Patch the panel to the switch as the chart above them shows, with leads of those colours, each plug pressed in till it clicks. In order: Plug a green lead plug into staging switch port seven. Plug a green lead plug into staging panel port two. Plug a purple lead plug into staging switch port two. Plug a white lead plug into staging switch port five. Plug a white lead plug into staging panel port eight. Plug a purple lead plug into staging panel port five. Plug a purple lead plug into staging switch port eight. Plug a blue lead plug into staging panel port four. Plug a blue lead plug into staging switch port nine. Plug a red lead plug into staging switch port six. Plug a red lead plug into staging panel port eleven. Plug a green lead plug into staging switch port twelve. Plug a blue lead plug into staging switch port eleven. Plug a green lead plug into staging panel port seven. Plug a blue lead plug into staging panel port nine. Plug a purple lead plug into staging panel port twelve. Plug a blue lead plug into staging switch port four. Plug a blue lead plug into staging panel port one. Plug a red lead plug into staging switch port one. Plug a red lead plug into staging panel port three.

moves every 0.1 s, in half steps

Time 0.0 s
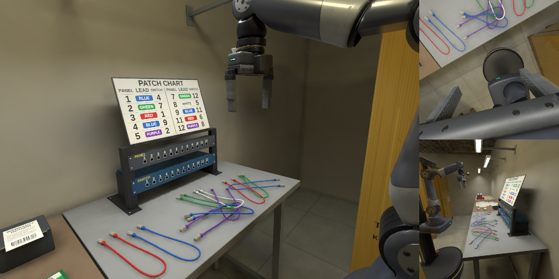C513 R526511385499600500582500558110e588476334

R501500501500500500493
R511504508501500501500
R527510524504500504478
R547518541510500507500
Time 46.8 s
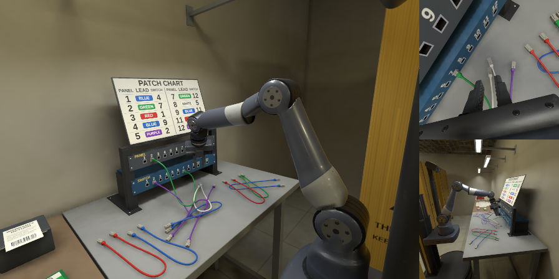C513 R486582478495593537599500512022e549504403

hold
R502500499
hold
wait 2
R501516502493504500500
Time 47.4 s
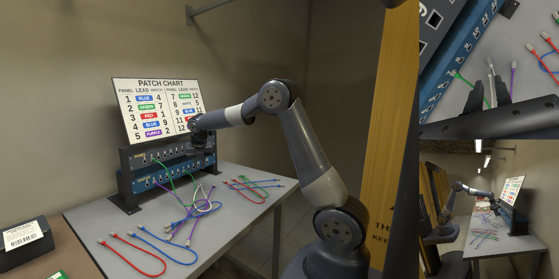C513 R486583478495593537599501511022e549505403

R499534503487508502500
R499550506482510505500
R499556506478512507500
R499558506477512505500
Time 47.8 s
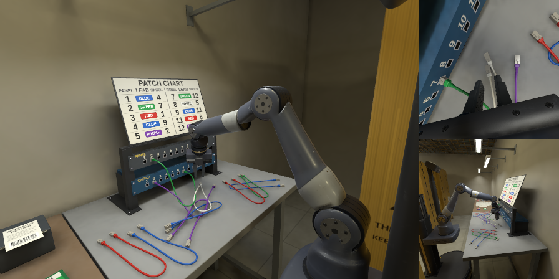C513 R485595479495597523600505503022e546509410

R499556506480510506500
R498548504483508507500
R498538501489504505500
R500532500494502502500
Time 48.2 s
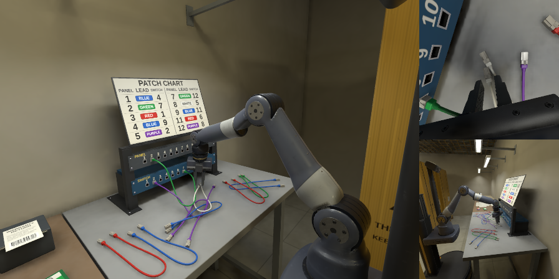C513 R484605480492599512600508497022e542514416

R500526500
R500514500
hold
hold
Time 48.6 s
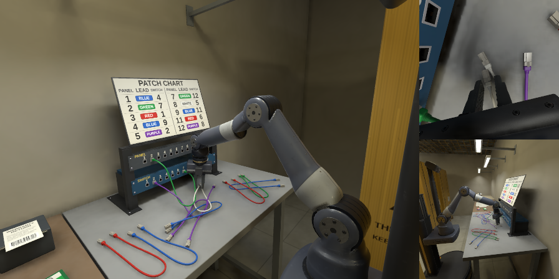C513 R484608481492599512600508497022e541516418

R502498496
R501496494501500502478
hold
R502498499500500500500
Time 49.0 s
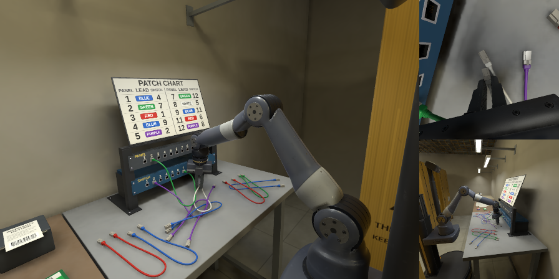C513 R484607480492599512600509497011e542515417

hold
hold
hold
R503480493503494498500
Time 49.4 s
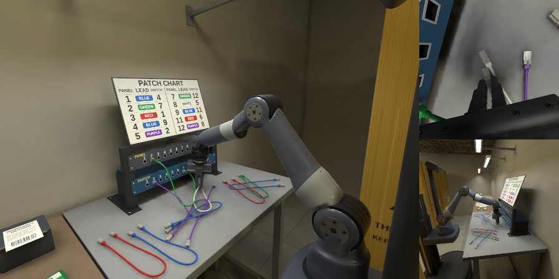C513 R484607480492599512600508498011e542515417

R503458491509486496500
R505440485514480496500
R505430482516476495500
R501430480518472495500
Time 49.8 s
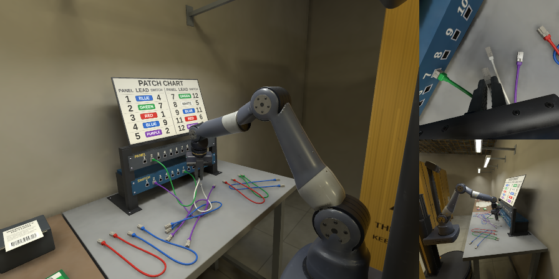C513 R485594476493597522599504514011e545509410

R496440479518470498500
R489456476514468500500
R484468475511464502500
R482476476511464505500
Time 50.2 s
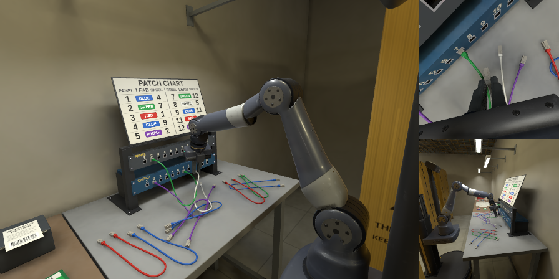C513 R482585471486594530592502539011e550504403

R480478477509466506500
R477484477509464506500
R475492476510464508500
R470506479511466510500
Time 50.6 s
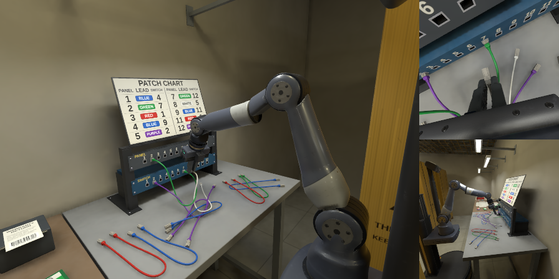C513 R476583466472591531578502562011e553501398

R465518483511466510500
R460526490508470509500
R458528499507476507500
R464526507504486507500
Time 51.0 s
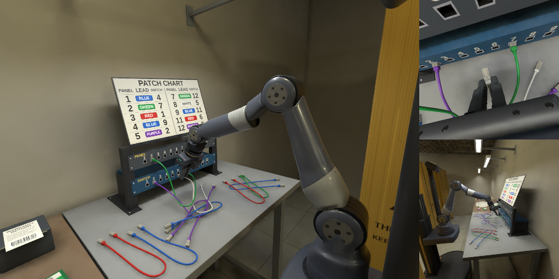C513 R467589465461587530563501577011e551503399

R471522514503494505500
R486512512
R496504505
hold
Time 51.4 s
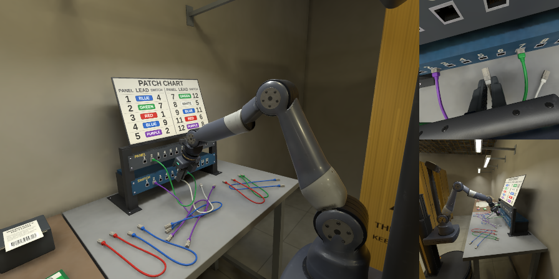C513 R464591467459586531562502578011e547505402

R502498499
hold
R495494503504500502500
R488492510506500506500
R486492512505500504500
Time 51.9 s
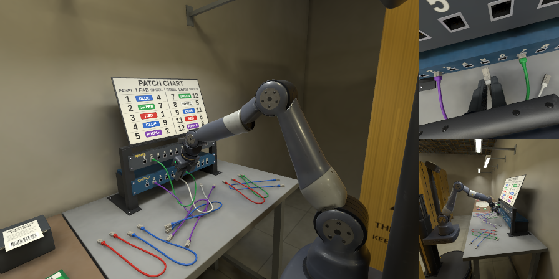C513 R462590468457584533562501578011e547505402

R490494511
R492496510
R496500508
R498502504501500502500
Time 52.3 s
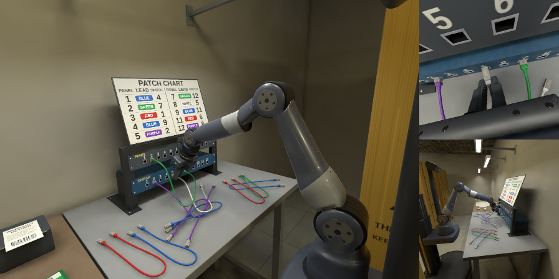C513 R460590470458584533562500578011e545506403

R499504503
R502504506
R503502508
R500498507498504497500
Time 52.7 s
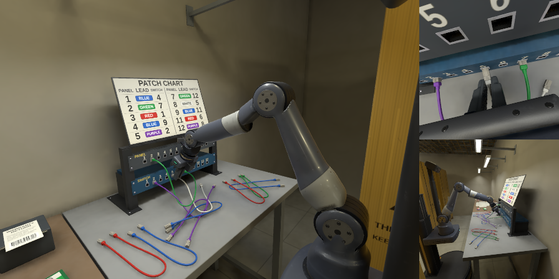C513 R461590471457584533562501578011e545506404

R496496508496508493500
R492496505493512493500
R488496508493512493500
R484496513497508495500
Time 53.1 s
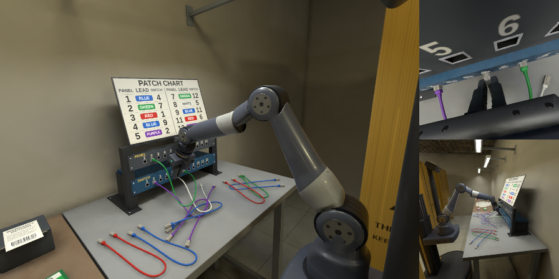C513 R459590471466588532568500573011e542509405

R484498515
R480498518
R482498519502500503500
R484498515
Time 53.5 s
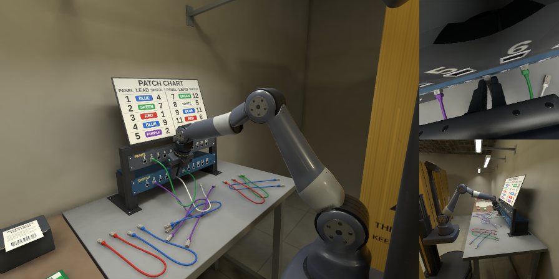C513 R458590472467589531569500573011e540511407

R487498513
R491498508
R498498504
hold
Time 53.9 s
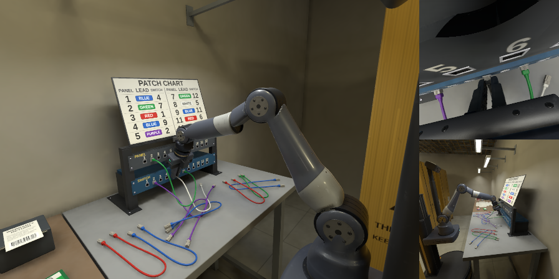C513 R458590472467589531569500573011e540510406

R498498504
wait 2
R498498504502500503510
R498498504502500503509
hold
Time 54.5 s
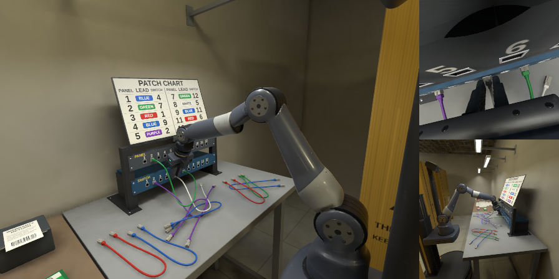C513 R457590473466588532569500573020e540510406

hold
R506488494
R513468487
R520444482
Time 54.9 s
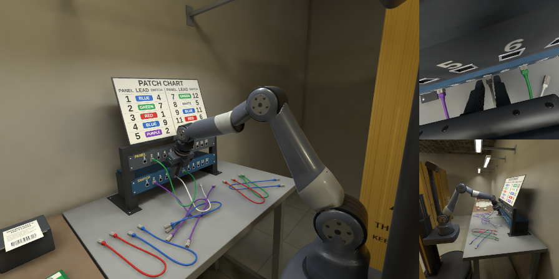C513 R458587472465588532569501573020e542509405

R525426479
R525416479
R520414482
R523428495499506498500
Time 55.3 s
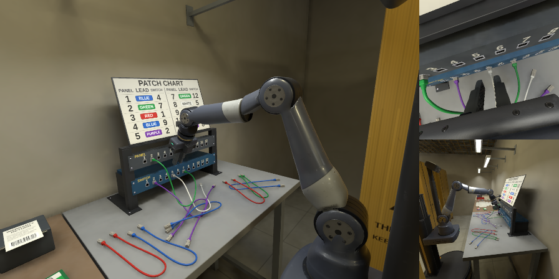C513 R463570467465588532569501573020e549503399

R534452509500516500500
R541486523500526500500
R546520534500534500500
R546542541498536501503
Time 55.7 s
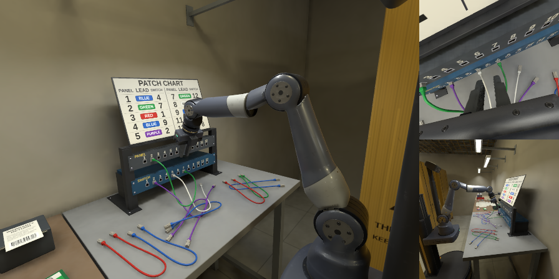C513 R471566472472588538581501559020e553502398

R547546543498536501500
R547546543500538500500
R549548542500538500500
R544550538501534502500
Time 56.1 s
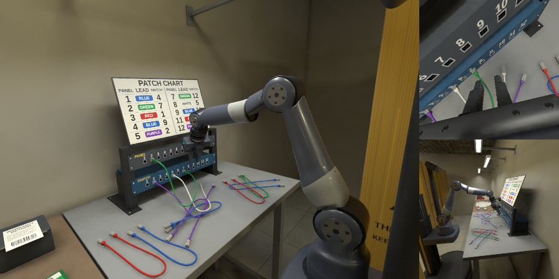C513 R481577481483589543594502534023e552503402

R537556531501528502500
R526562521500520500500
R514566510500512500500
R507560503
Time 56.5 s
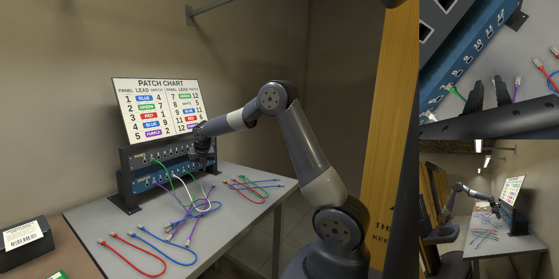C513 R487590486489588546598502519023e549506406

R504552499
R502534499
R502516499
hold
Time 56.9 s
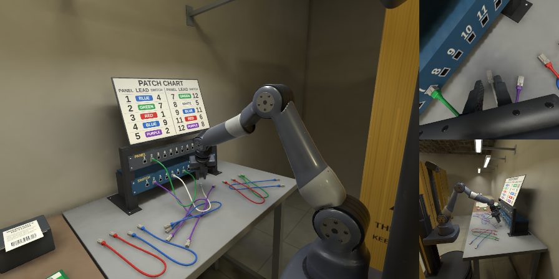C513 R487599486490588546598502518023e547508408

hold
R502510499501492497500
R500524500501486497500
R500532500501484497500
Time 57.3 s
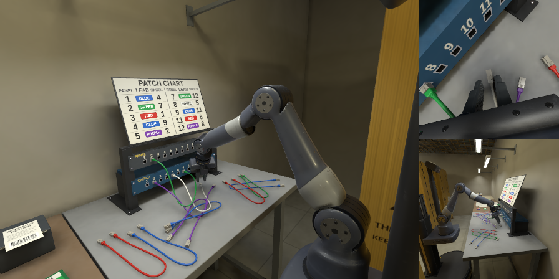C513 R487602487488588545597501525023e546508409

R503532501501486497500
R503530501
R502526499500498500500
R502516499
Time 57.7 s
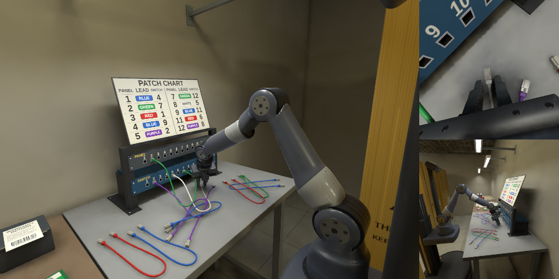C513 R487609487487588545595499530023e545510411

hold
hold
R502498499500500500478
hold
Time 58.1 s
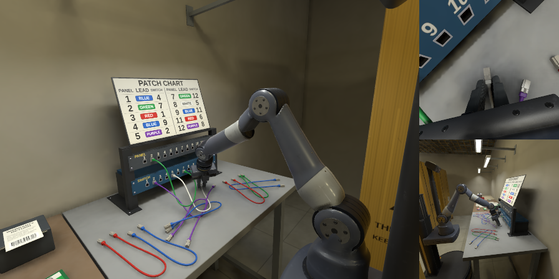C513 R487609487487588545595499530012e544510412

hold
hold
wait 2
R506482491500498500500
R513464484498496501500
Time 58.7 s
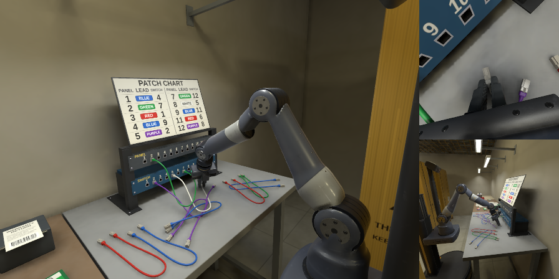C513 R487608486487588545595499530011e545510411

R520446475498494501500
R522434471496492501500
R514426474498484501500
R508428483500476500500
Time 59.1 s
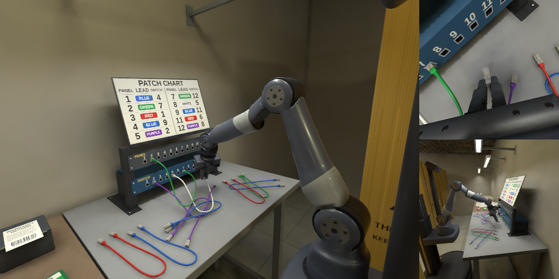C513 R491594481482589542593501538011e553503403

R501430487501472502500
R496432491501468502500
R494436494501468502500
R492436496502468503500
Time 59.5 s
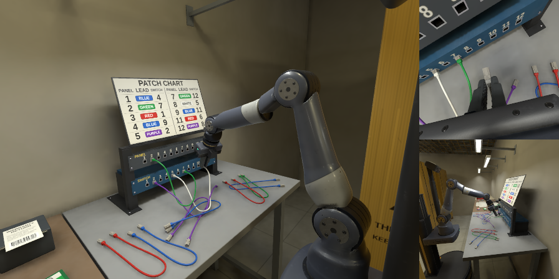C513 R490580478472588538582501558011e560499399

R492438498504468502500
R488444503504470502500
R477456513502474503500
R471470521503480505500
